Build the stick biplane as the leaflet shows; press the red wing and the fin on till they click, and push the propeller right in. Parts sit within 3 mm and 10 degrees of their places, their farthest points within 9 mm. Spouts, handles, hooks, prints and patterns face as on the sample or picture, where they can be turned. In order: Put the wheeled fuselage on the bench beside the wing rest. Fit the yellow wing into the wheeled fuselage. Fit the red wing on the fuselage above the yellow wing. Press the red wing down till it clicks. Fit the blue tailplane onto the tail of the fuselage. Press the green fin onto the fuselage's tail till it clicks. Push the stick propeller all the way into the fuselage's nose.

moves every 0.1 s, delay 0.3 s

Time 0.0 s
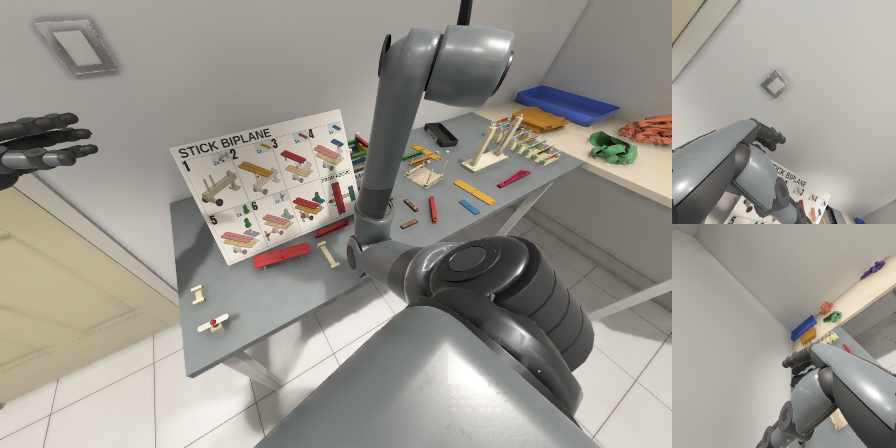C549 R547524378468516594595509530096t517487622i529606624m506607625r482607621e519602318 L411537319582508557558495418096t517513622i529394624m506393625r482393621e394594208

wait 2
L501499498500500498500
L501496496500501496500e499500497
L501494494500502493500e498499494
L502492491501502491500e498498492
L502490489501503488500e499499489
L502488487500504485500e498498488
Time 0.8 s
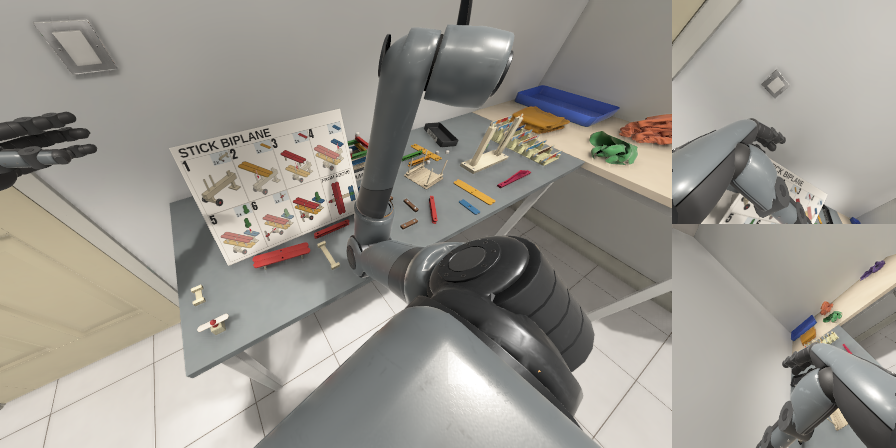C549 R547524378468516594595509530096t517487622i529606624m506607625r482607621e519602318 L411536318582505556557492418096t517513622i529394624m506393625r482393621e394594207

L502486485500505482500e498498486
L501484482499505479500e498498484
L498483481498505476500e498497482
L497481481498506474500e498495481
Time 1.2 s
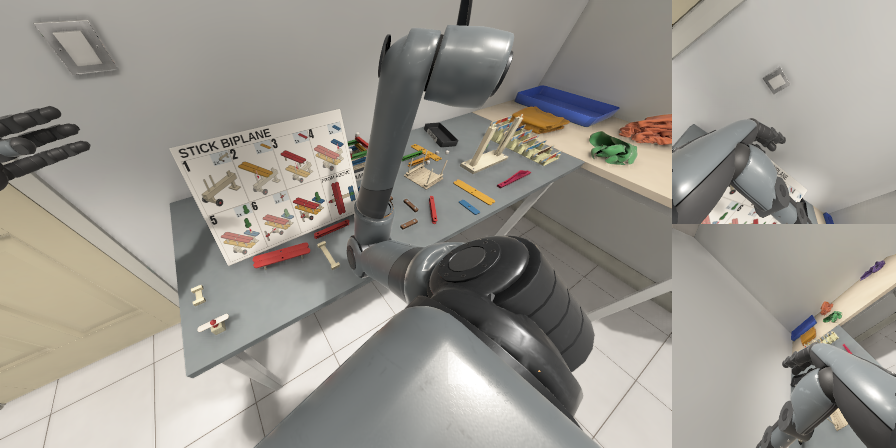C549 R547524378468516594595509530096t517487622i529606624m506607625r482607621e519602318 L412531313585489552550482415096t517513622i529394623m506393625r482393621e393593203

L494481481497507471500e498494479
L492482481496508468500e499494478
L489483482494508466500e499493477
L485484484493509463500e499490477
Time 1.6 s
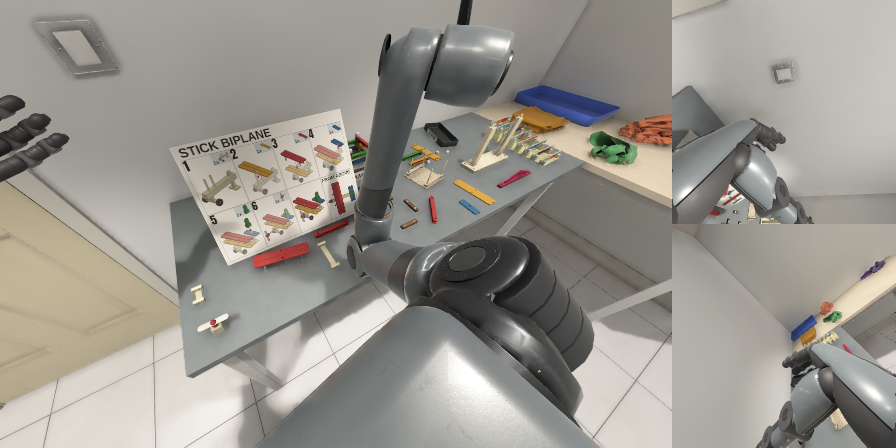C549 R547524378468516594595509530096t517487622i529606624m506607625r482607621e519602319 L411522305579459546533464413096t517513622i529394623m506393625r482393621e392592195

L482488486491509461500e500490476
L479493489489509459500e501489476
L476497493487509456500e501486476
L473504498485508454500e501484476
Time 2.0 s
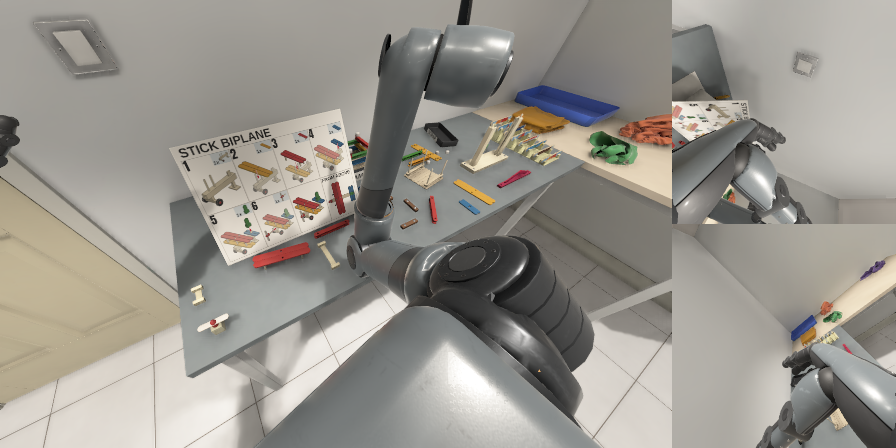C549 R547524378468516594595509530096t517487622i529606624m506607625r482607621e519602318 L406514298559431543503448414096t517513622i529394623m506393625r482393621e392588185

L473513501484508453500e501482478
L473522504482508451500e502482477
L475532507480507450500e502480479
L478541508479505450500e502478481
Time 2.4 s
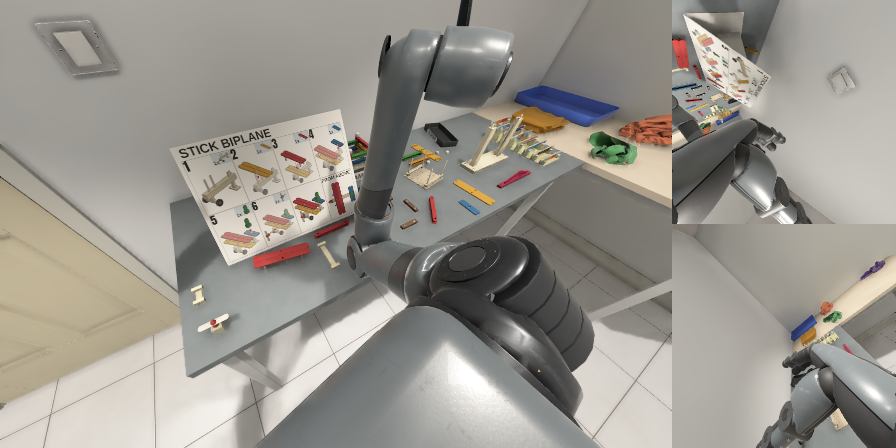C549 R547524378468516594595509530096t517487622i529606624m506607625r482607621e519602318 L394513295514417554457446428096t517513622i529394623m506393625r482393621e392582174

L482550507478503449500e503477481
L486557504476501448500e504476481
L490562500476499449500e504474483
L493564494476497452500e505475485
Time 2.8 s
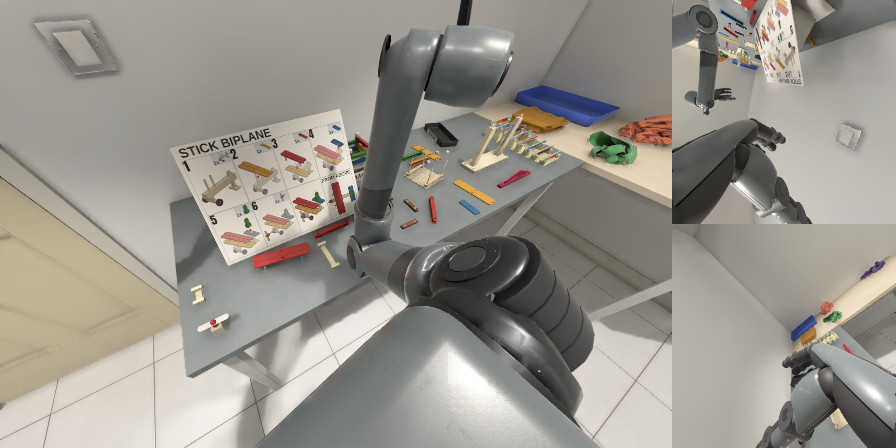C549 R547524378468516594595509530096t517487622i529606624m506607625r482607621e519602318 L380530299462451578417481448096t517513622i529394623m506393625r482393621e393573165

L497564487475495455500e506476485
L495556481476491461500e506478488
L493545475478490470500e508480487
L490531472482490479500e509481487
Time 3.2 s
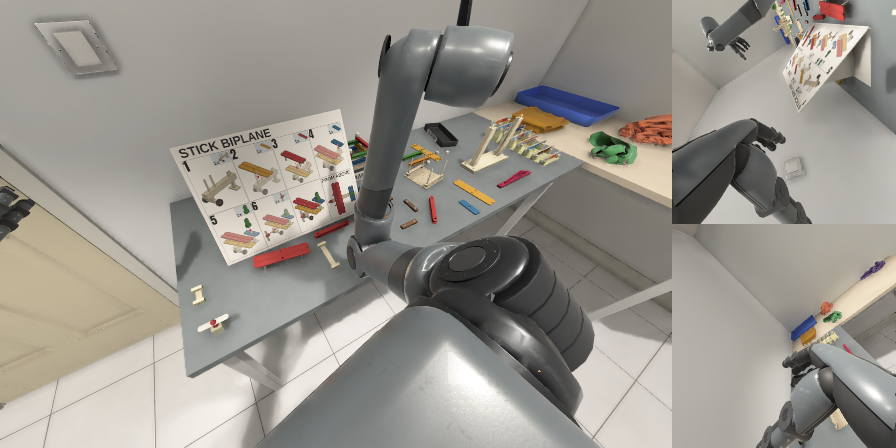C549 R547524378469516594595509530096t517487622i529606624m506607625r482607621e519602318 L375560298447517583421525445096t517513622i529394623m506393625r482393621e395563158

L491517473485492488500e509483487
L491508476487494493500
L492503478489496496500e509487490
L495502479490498497500e508489492
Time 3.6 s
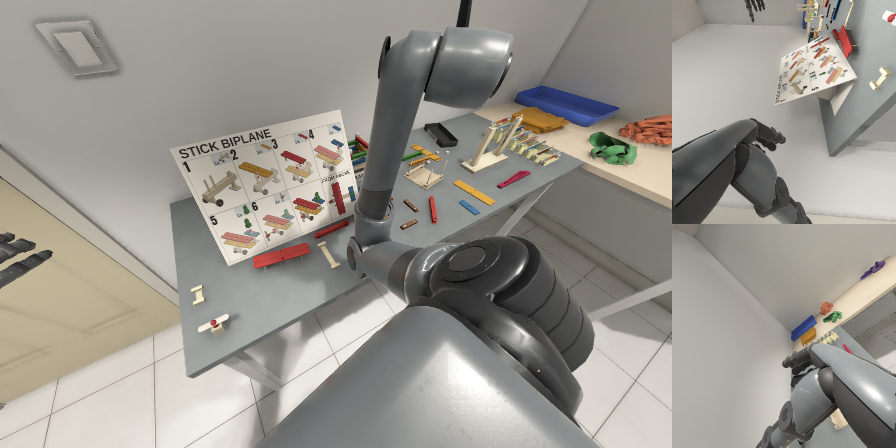C549 R547524378468516594595509530096t517487622i529606624m506607625r482607621e519602318 L372578287452560565442534426096t517513622i529394623m506393625r482393621e398554152

L498501481491499497500e507488494
L501500483492500497500e507487494
L503500485492500498500e506489495
L504499488493501498500e504491497
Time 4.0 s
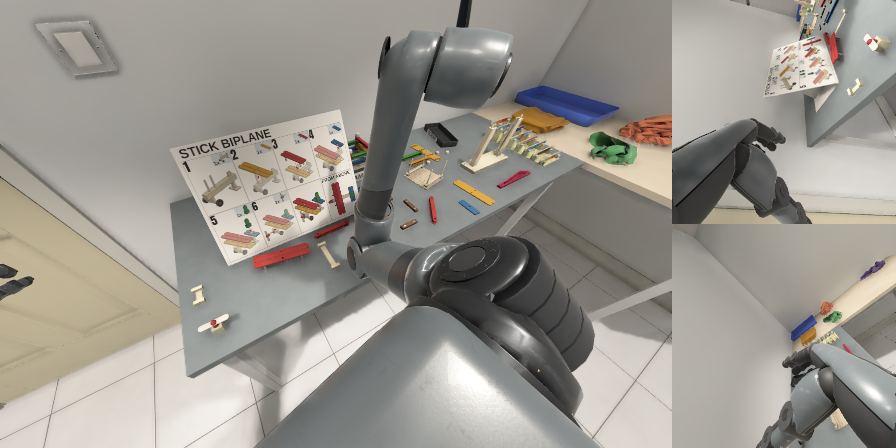C549 R547524378468516594595509530096t517487622i529606624m506607625r482607621e519602318 L370581277454572552448525418096t517513622i529394623m506393625r482393621e402549148

L505499489494502497500e504490497
L506500490495502497500e504492497
L506499492495501498500e503491499
L506498494496501499500e502493500
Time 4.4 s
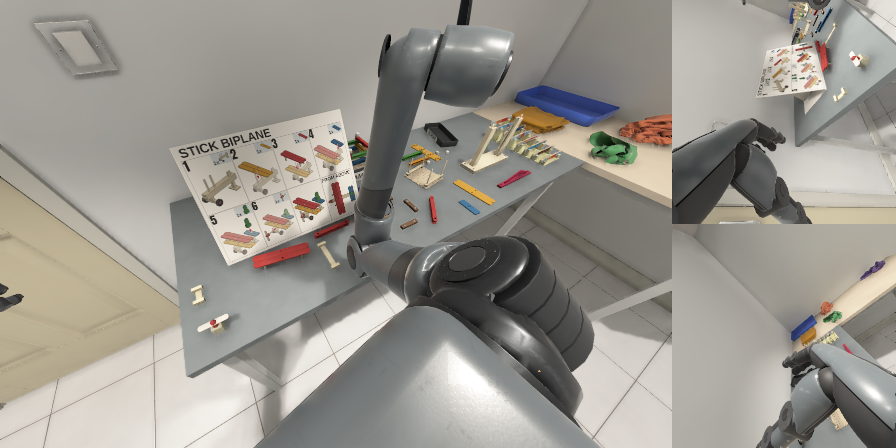C549 R547524378468516594595509530096t517487622i529606624m506607625r482607621e519602318 L371581270457579544448518417096t517513622i529394623m506393625r482393621e405544146

L505499495497502499500e501495501
L504500496498502499500e501497500
L502500498498501499500e500498500
L501500499e500499500
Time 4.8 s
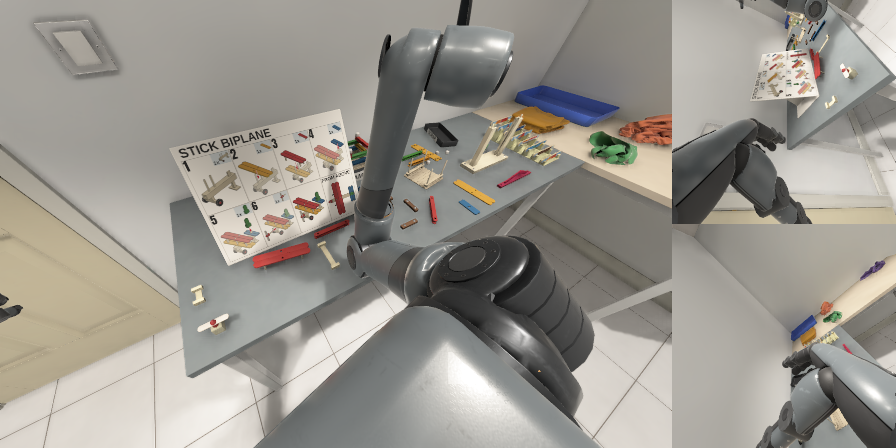C549 R547524378469516594595509530096t517487622i529606624m506607625r482607621e519602318 L374580267460583540446514417096t517513622i529394623m506393625r482393621e406541145

hold
hold
R501499503500499498500 L500499500
R501498506500497496500
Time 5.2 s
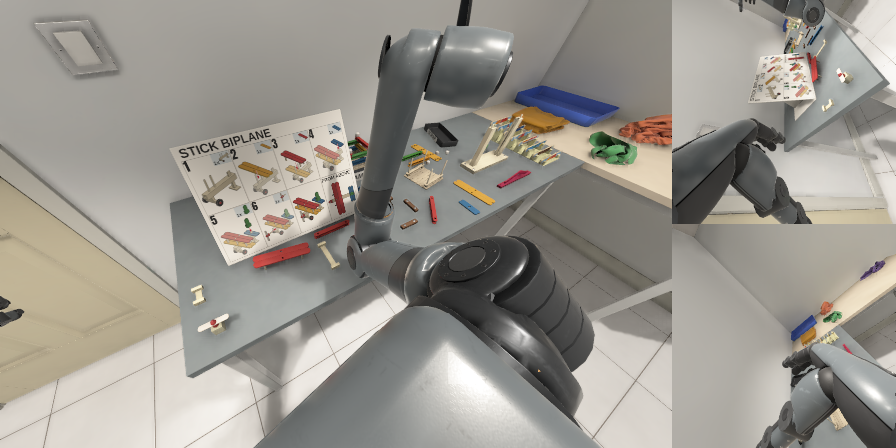C549 R547524378468516594595509530096t517487622i529606624m506607625r482607621e519602318 L375581266462584539445513417096t517513622i529394623m506393625r482393621e406540145

R502497511500496493500
R502496516500494490500
R503495521500492486500
R503494524500491484500
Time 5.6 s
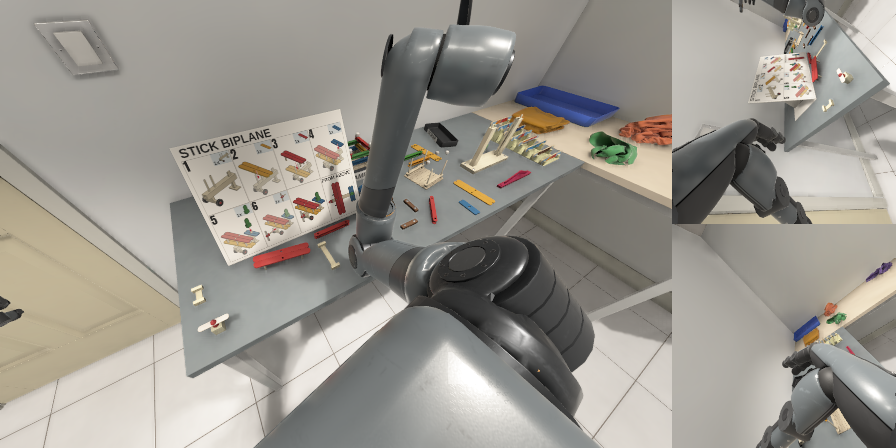C549 R547523380466517593594505533096t517487622i529606624m506607625r482607621e520602319 L375581266462584539445513417096t517513622i529394623m506393625r482393621e406540145

R503494526500491484500
R503495527500492484500
R502495528500493483500
R500496528500493483500
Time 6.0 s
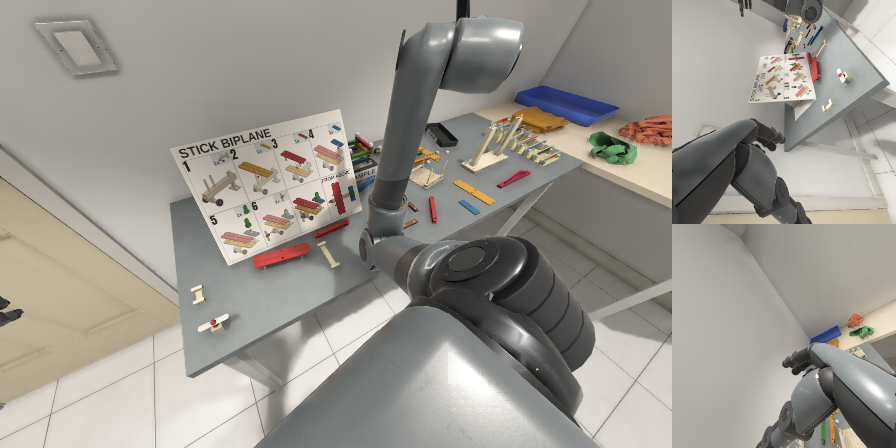C549 R548521389460525588589485544096t517487622i529606623m506607625r482607621e526601322 L375580266462584539445513417096t517513622i529394623m506393625r482393621e406540145

R498499528500494483500e522497504
R496503528500495482500e522499502
R492509524499496482500e518502499
R488514518499496482500e515505495
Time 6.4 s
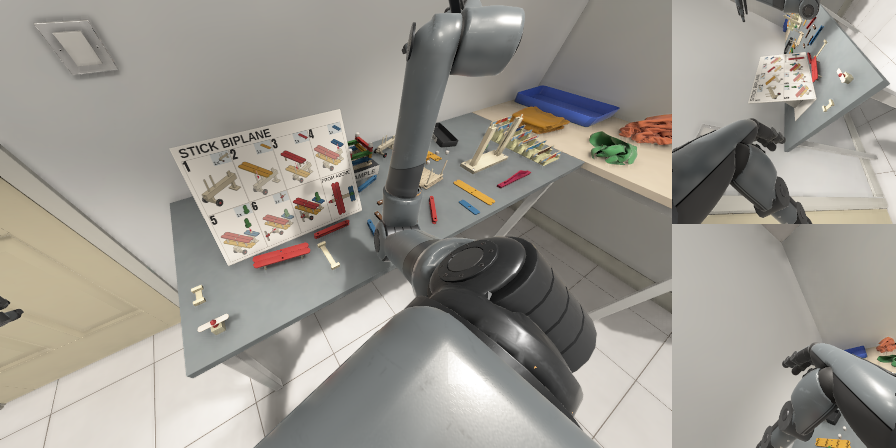C549 R548520401459536584577464553096t517487622i529606623m506607625r482607621e534599325 L375580266462584539445513417096t517513622i529394623m506393625r482393621e406540145

R484520509498496482500e514511489
R482526500498497482500
R481529492497498482500
R479530487497498482500
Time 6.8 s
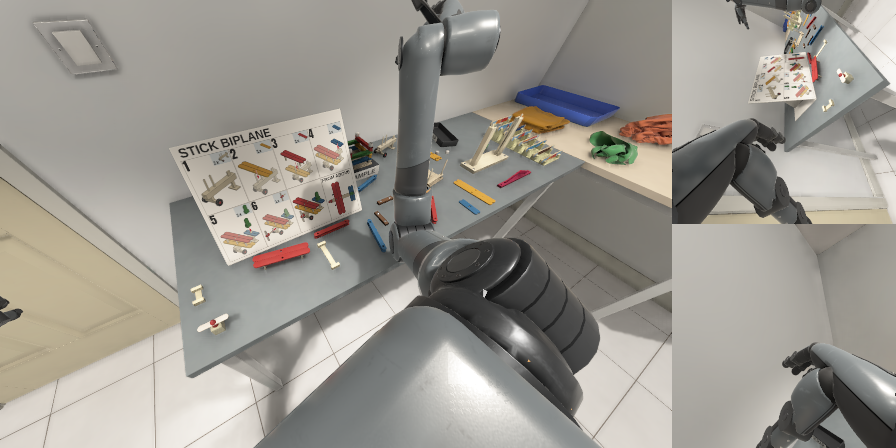C549 R544525410465548580561446559096t517487622i529606623m506607625r482607621e543599325 L375580266462584539445513417096t517513622i529394623m506393625r482393621e406540144

R479532482496498482500
R478534479496498483500
R478536477495498483500e515516474
R478537475495498484500e516514473
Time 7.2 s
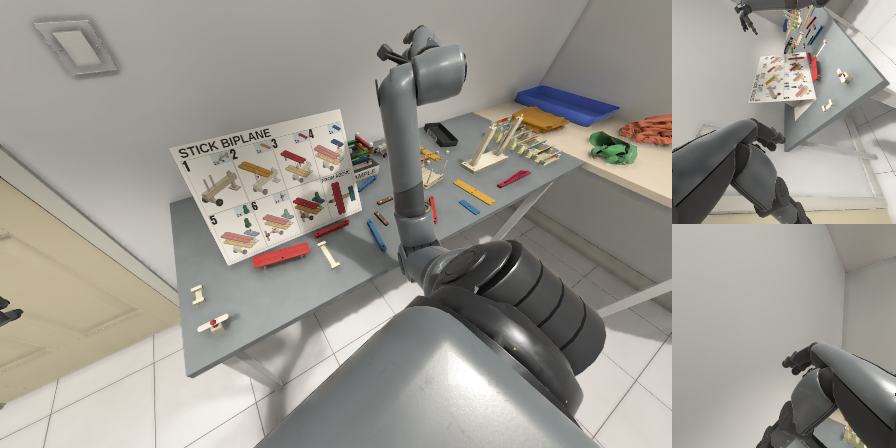C549 R536538406477559577542434563096t517487622i529606623m506607625r482607621e548606317 L375580266462584539445513417096t517513622i529394623m506393625r482393621e406540145

R478539474494497485500e514513471
R477541473494496487500e513513469
R478541474495494489500
R479542474496491491500
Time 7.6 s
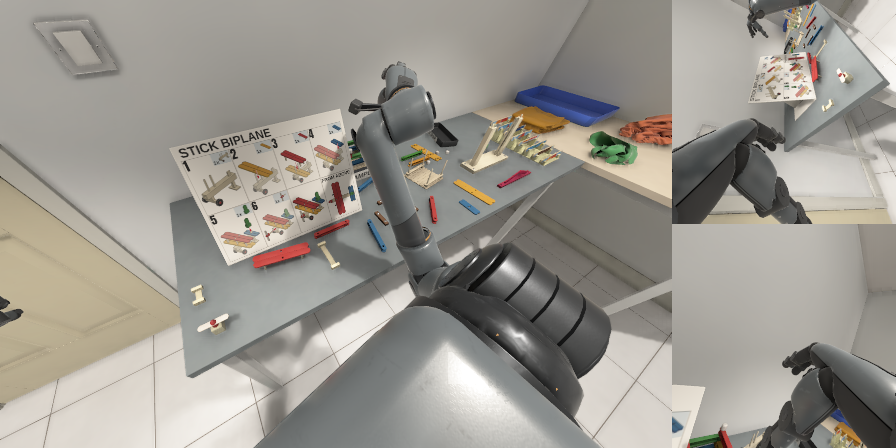C549 R527554396492568573524430568096t517487622i529606623m506607625r482607621e554613306 L375580266462584539445513417096t517513622i529394623m506393625r482393621e406540145

R481541475497489494500
R482542476498487496500
R483541479500485498500e526499451
R485538482501483500500
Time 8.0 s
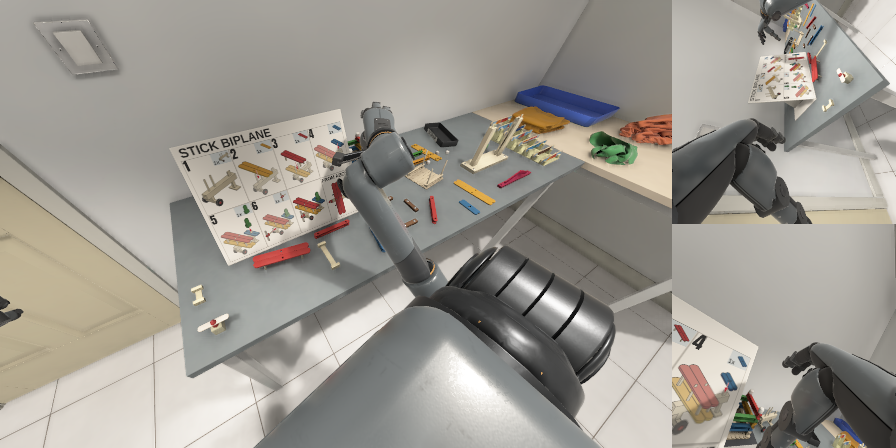C549 R519570385496573568507432573096t517487622i529606623m506607625r482607621e560618290 L375580266462584539445513417096t517513622i529394623m506393625r482393621e406540145

R488533485502484502500
R491527489502486502500
R494519493502490502500
R496511496501494501500
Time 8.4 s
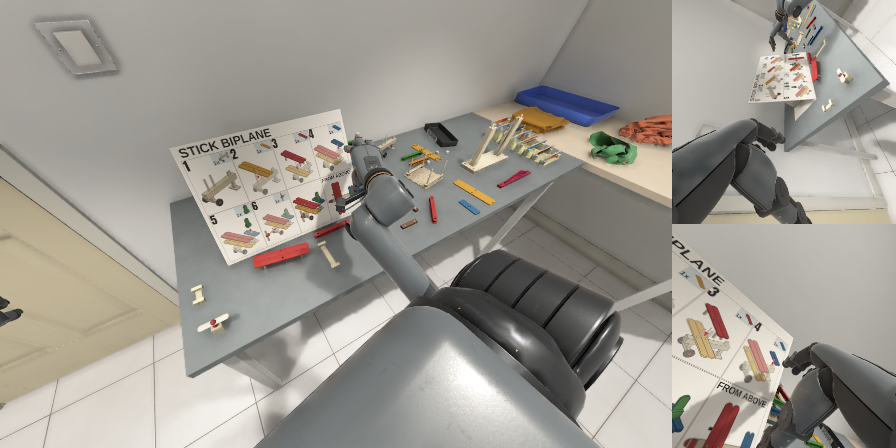C549 R510589375483573566487432572096t517487622i529606623m506607625r482607621e570619270 L375580266462584539445513417096t517513622i529394623m506393625r482393621e406540145

R498506498500497501500
hold
hold
hold
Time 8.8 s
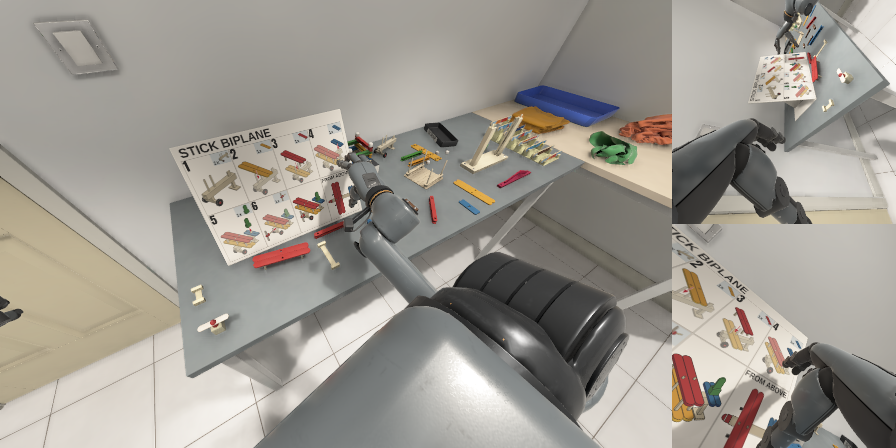C549 R507596372473571565480429568096t517487622i529606623m506607625r482607621e575616260 L375580266462584539445513417096t517513622i529394623m506393625r482393621e406540145

R500497500 L500498500
R500492500e502491501 L500492500e500491500
R501484500e502482500 L500484500e500482500
R501477500e501478500 L501478500e500478500
R500473500e501478503 L501473500e500479500
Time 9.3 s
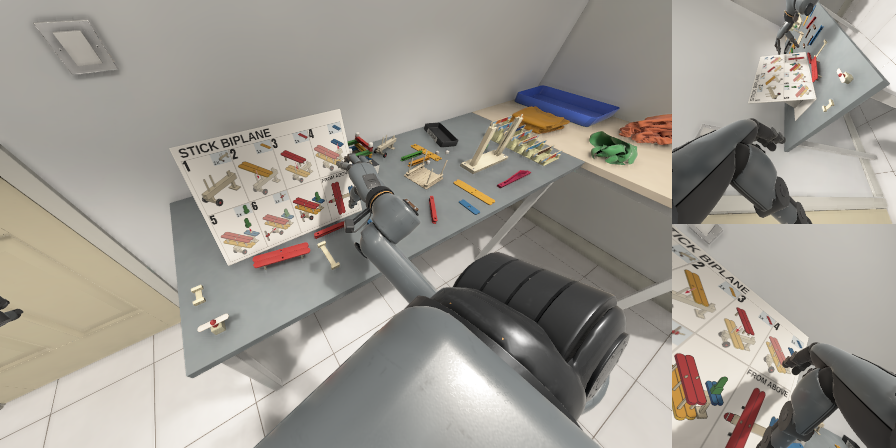C549 R507596372472571565480430568096t517487622i529606623m506607625r482607621e576616259 L375580266462584539445513417096t517513622i529394623m506393625r482393621e406540145

R500475500e501478503 L500474500e500479500
R500477500e500479501 L499478500e500478500
R500480500e500480499 L500481500e500479500
R500480500e500480499 L500480500e500480500
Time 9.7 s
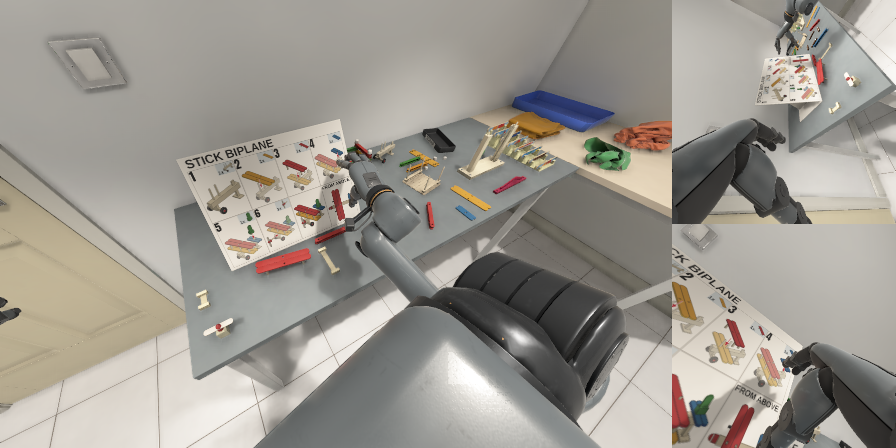C549 R507595372472571565480430568096t517487622i529606623m506607625r482607621e576615260 L375579266462584539445513417096t517513622i529394623m506393625r482393621e406540145

R500482500e500480498 L500481500e500480500
R500487500e498480495 L500487500e500479500
Re498489495 L500495500
R500499500
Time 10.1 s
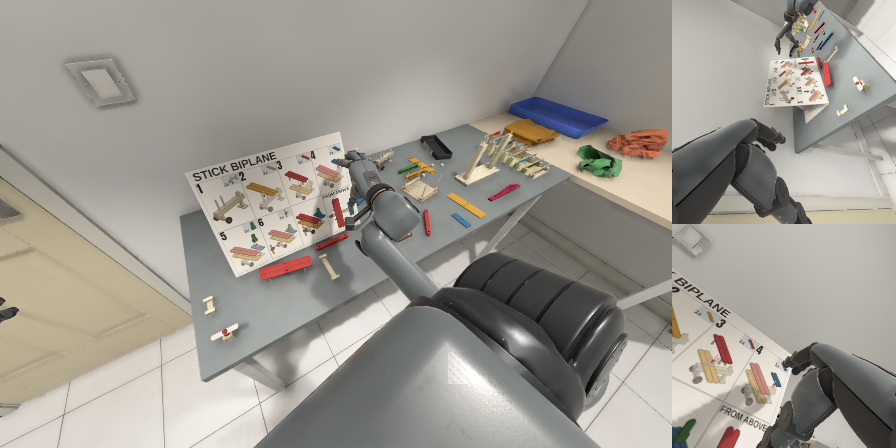C549 R508595372472571565480430568096t517487622i529606623m506607625r482607621e577615261 L375579266462584539445513417096t517513622i529394623m506393625r482393621e406540145

hold
hold
hold
hold
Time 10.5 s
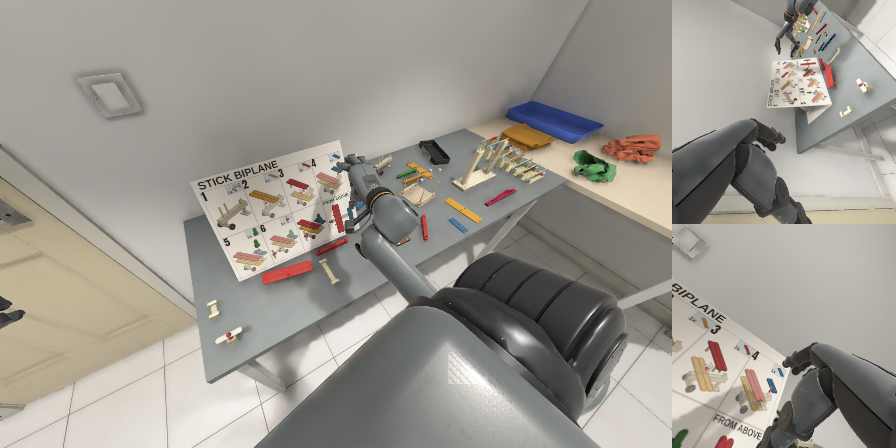C549 R508597372472571565480430568096t517487622i529606623m506607625r482607621e576615259 L375581266462584539445513417096t517513622i529394623m506393625r482393621e406540145

B499500504
B497500511
B494500520
B492500528
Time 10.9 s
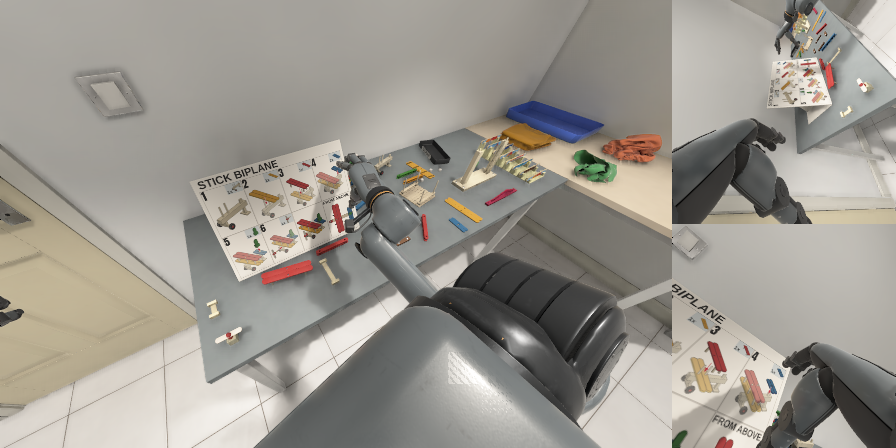C549 R507596372472571565480430568096t517487622i529606623m506607625r482607621e576615259 L375581266462584539445513417096t517513622i529394623m506393625r482393621e406540145

R500499499 L501499498 B491500534
L500499498 B489500540
R499500500 B486499547
B485499553
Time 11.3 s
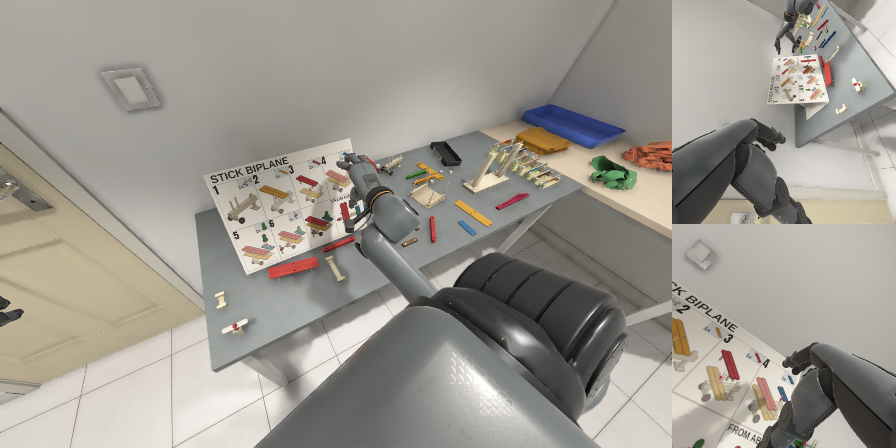C549 R507596372472571565480430568096t517487622i529606623m506607625r482607621e576615259 L375581266462584539445513417096t517513622i529394623m506393625r482393621e405540146

B483499558
B482499562
R500500500500499500500 B480499568
B479499572
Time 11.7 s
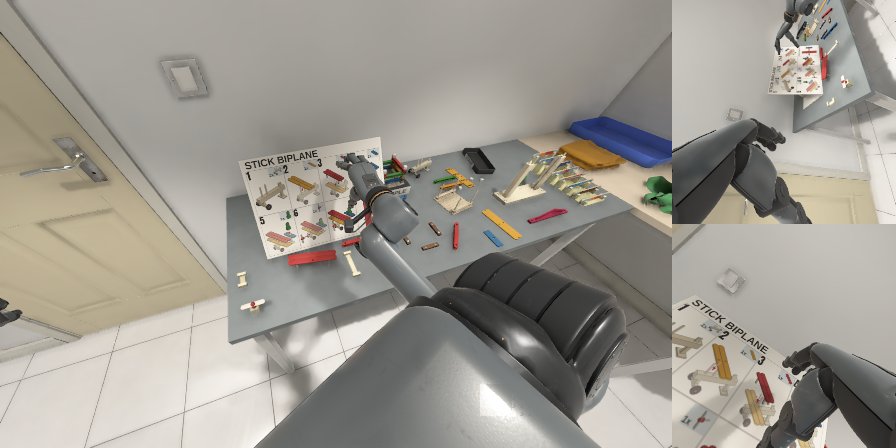C549 R507597372472571565480430568096t517487622i529606623m506607625r482607621e576615259 L375580266462584539445513417096t517513622i529394623m506393625r482393621e407540144

R500500500 B478498576
B477498580
L500500499500499500500 B477498583
B476498583
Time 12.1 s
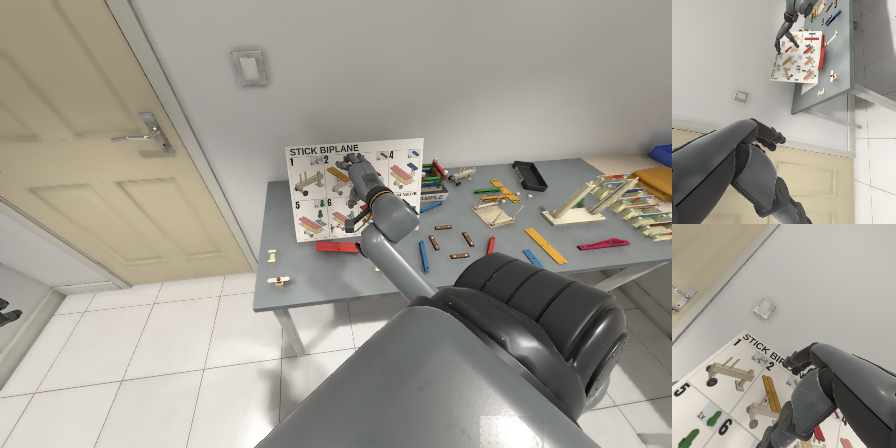C549 R507597372472571565479430568096t517487622i529606623m506607625r482607621e577615259 L375581266462584539445513417096t517513622i529394623m506393625r482393621e404540148

B476498584
L501499500 B475498584
B475498585
B476498584
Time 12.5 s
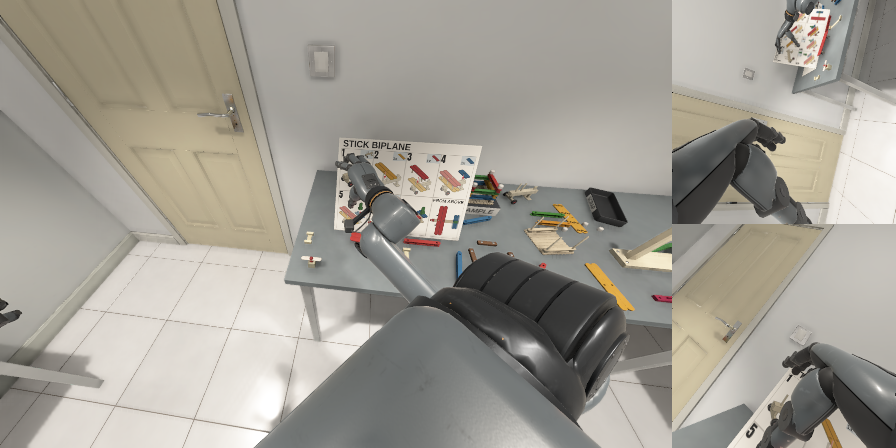C549 R507597372472571565479430568096t517487622i529606623m506607625r482607621e577615259 L375581265461584538446513417096t517513622i529394623m506393625r482393621e404540149

B477498582
B477498579
B477498576
B478498574
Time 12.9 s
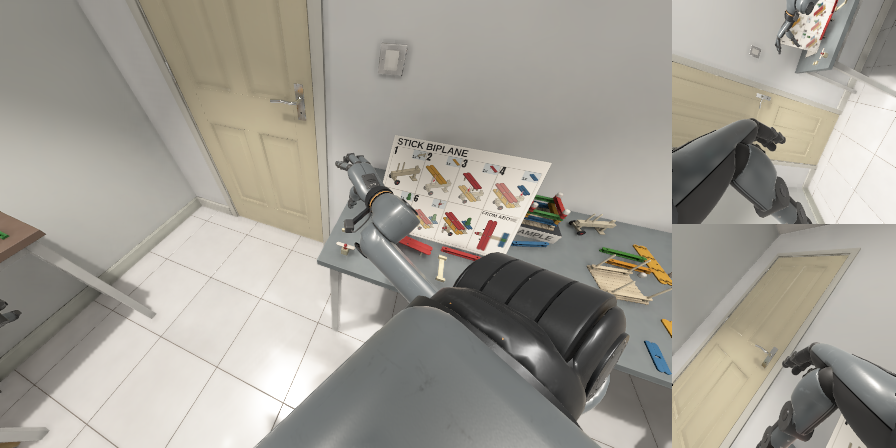C549 R507596372472571565479430568096t517487622i529606623m506607625r482607621e577615259 L375580265461584538446513417096t517513622i529394623m506393625r482393621e404540149

B480498570
B481498565
B482498559
B484498554
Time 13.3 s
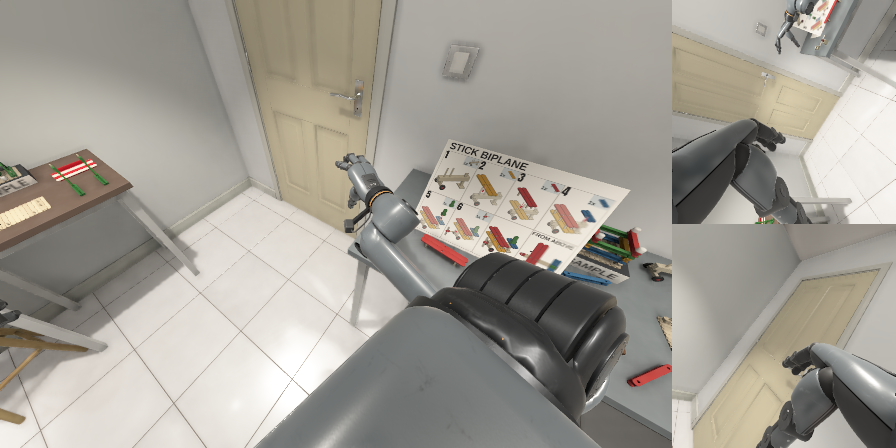C549 R507596372472571565479430568096t517487622i529606623m506607625r482607621e577615259 L375580265461584538446513417096t517513622i529394623m506393625r482393621e404540148

R501500500 L501500501 B486498549
B488499543
B489499536
B491499529
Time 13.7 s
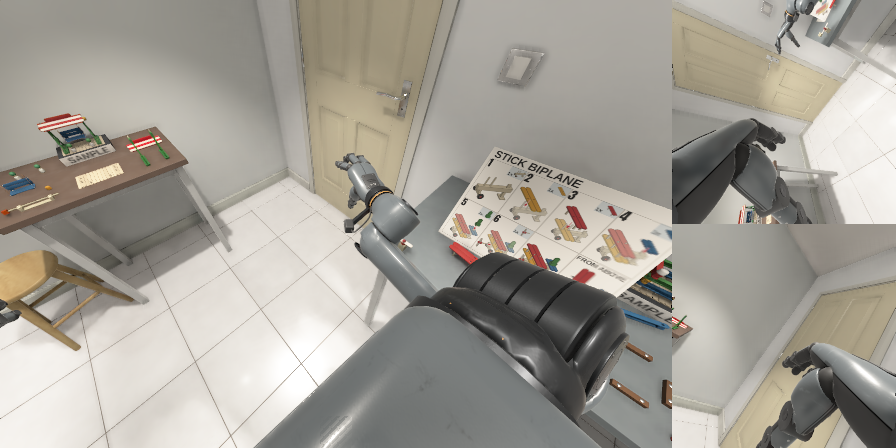C549 R507596372472571565479430568096t517487622i529606623m506607625r482607621e576615259 L375580265461584538446513417096t517513622i529394623m506393625r482393621e405540147

R501500501 L500500501500501500500 B494499523
B496499516
R501501501500501500500 L500500502 B498499509
B497499503
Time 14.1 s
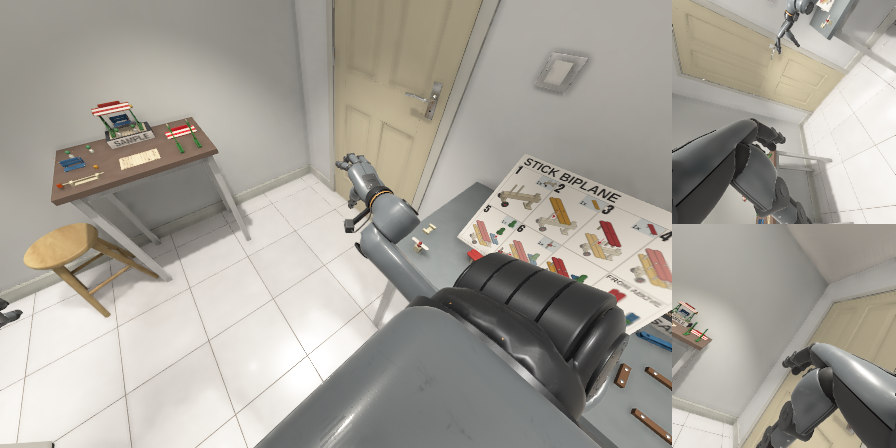C549 R507596372472571565479430568096t517487622i529606623m506607625r482607621e576615260 L375580266461584539446513417096t517513622i529394623m506393625r482393621e406540145

R500500500500500500500 B491499499
B480499495
B469499490
B460500483
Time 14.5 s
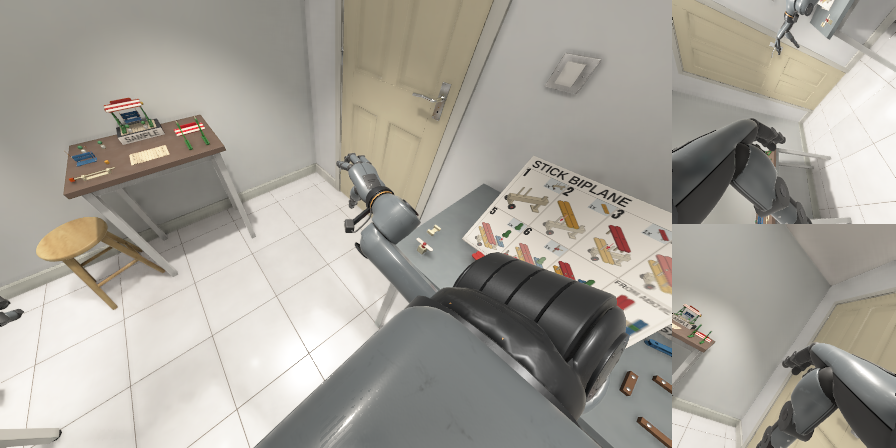C549 R508597372472571565480430568096t517487622i529606623m506607625r482607621e576615259 L375581266462584539445513417096t517513622i529394623m506393625r482393621e407540144

B452501478
R502500500 L501499501 B445501476
B439502477
B435502477
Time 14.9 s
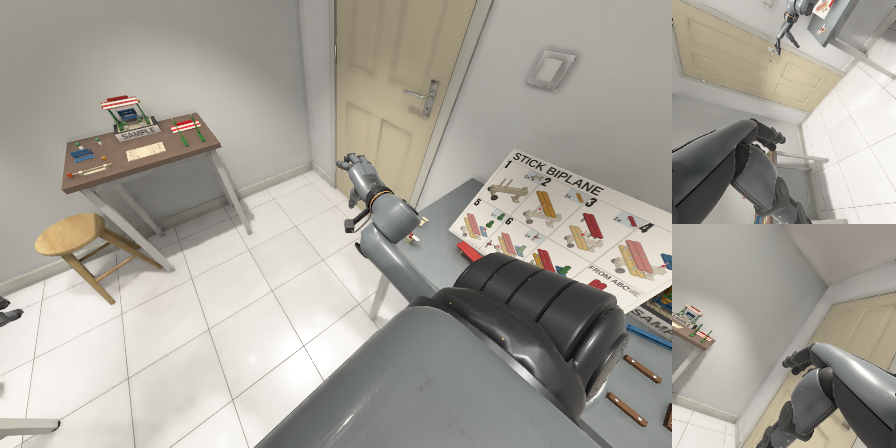C549 R507596372472571565480429568096t517487622i529606623m506607625r482607621e574615262 L375581266462584539445513417096t517513622i529394623m506393625r482393621e405540146

B432502477
B432502479
B432503479
B435503480
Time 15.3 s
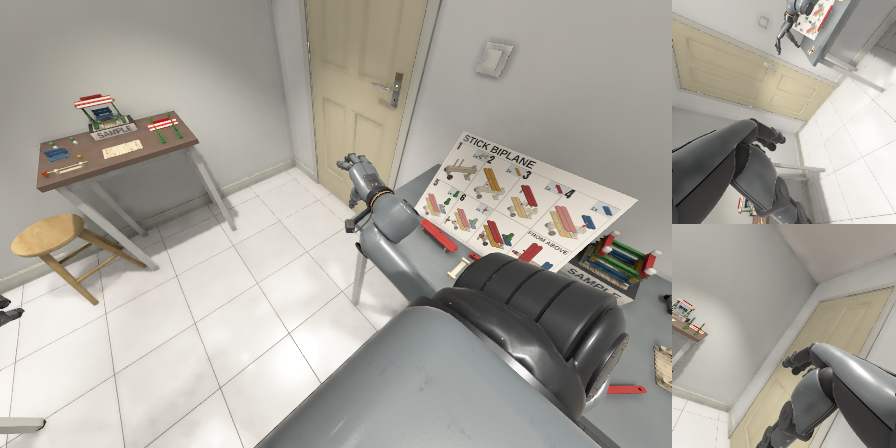C549 R508597372472571565480430568096t517487622i529606623m506607625r482607621e574615262 L375580266462584539445513417096t517513622i529394623m506393625r482393621e404539147

B440502483
R499500500 L499501499 B446502487
B453502489
L499501501 B462502491
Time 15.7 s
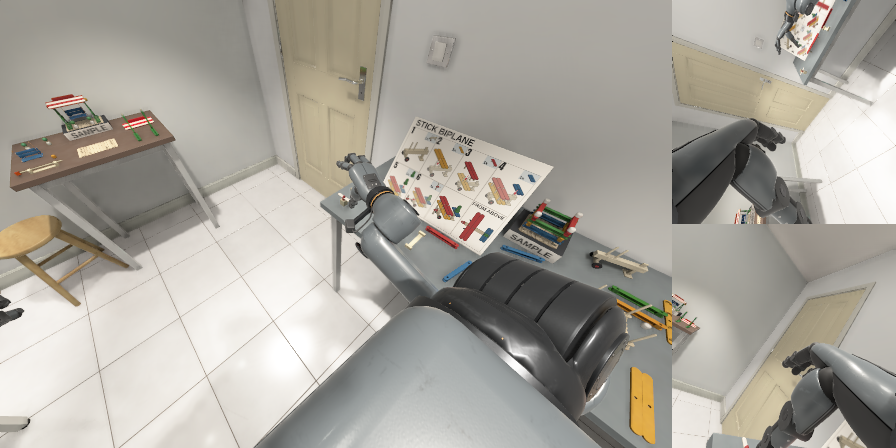C549 R508596372472571565480429568096t517487622i529606623m506607625r482607621e574615262 L375580266462584539445513417096t517513622i529394623m506393625r482393621e404540147

B471501495
B481501498
L498501502
B500501497
